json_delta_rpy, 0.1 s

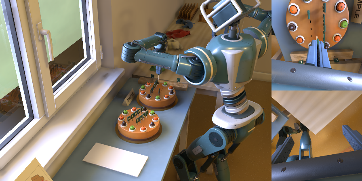R 338 -319 304, 0 0 -100, 0 -100 0, 110. L 387 144 184, 1 -1 -100, 96 27 1, 3. Base. Camera -860 1300 1070, 67 -53 -51, -62 -78 -1

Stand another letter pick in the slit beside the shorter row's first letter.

{"left": {"position": {"x": -8.1, "y": 3.2, "z": -16.2}, "rotation": {"roll": 0.0, "pitch": 0.1, "yaw": 5.0}, "grip": 0.00}}
